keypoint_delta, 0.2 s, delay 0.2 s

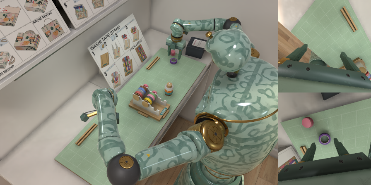R 225 982 1239, 0 100 0, 84 0 -54, 60. L -119 871 586, 0 100 -1, -4 1 100, 110. Base. Camera 1048, 0 73 68, 100 0 0

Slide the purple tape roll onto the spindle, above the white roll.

R500540500501499500501499500 L500500500 B500500500
